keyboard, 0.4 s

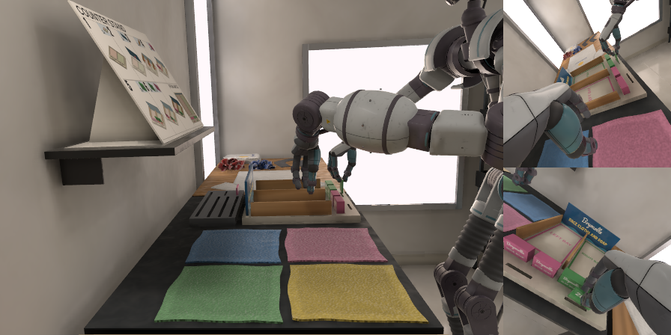R 342 335 1534, -3 100 1, -100 -3 6, 0, tips 22 48 153, 30 69 155, 5 68 155. L 153 270 1152, -1 100 0, 19 0 -98, 47, tips 21 -24 153, 30 -91 155, 5 -92 155. Base. Camera 434, -1 18 98, 100 4 0

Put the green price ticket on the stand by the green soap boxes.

R> f2 thumb 0 -1 0
